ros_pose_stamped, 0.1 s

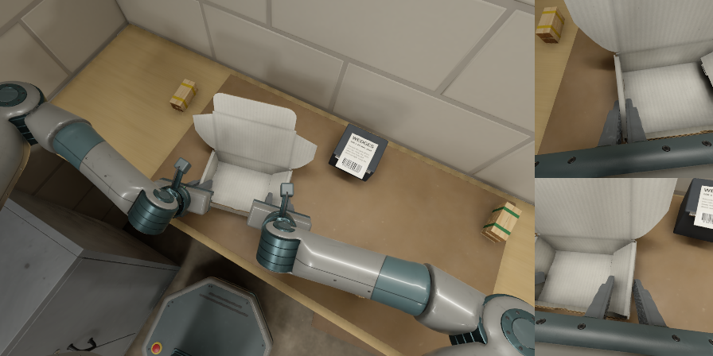R 549 -117 70, 52 19 -83, 10 -98 -16, 37. L 529 90 46, 53 5 -85, 10 -100 0, 9. Base. Camera 354 -175 764, 33 15 -93, 37 -93 -1
right_pose: {position: {x: 0.5494, y: -0.1175, z: 0.0699}, orientation: {x: -0.957, y: -0.026, z: -0.275, w: 0.092}}
right_gripper: {position: 0.0374}
left_pose: {position: {x: 0.5286, y: 0.0902, z: 0.0456}, orientation: {x: -0.960, y: -0.047, z: -0.277, w: 0.015}}
left_gripper: {position: 0.0089}
base: {forward: 0.0000, left: 0.0000, turn_left: 0.000}

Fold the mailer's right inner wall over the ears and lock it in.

right_pose: {position: {x: 0.5504, y: -0.1196, z: 0.0516}, orientation: {x: -0.960, y: -0.046, z: -0.273, w: 0.023}}
right_gripper: {position: 0.0335}
left_pose: {position: {x: 0.5292, y: 0.0901, z: 0.0429}, orientation: {x: -0.959, y: -0.049, z: -0.277, w: 0.014}}
left_gripper: {position: 0.0000}
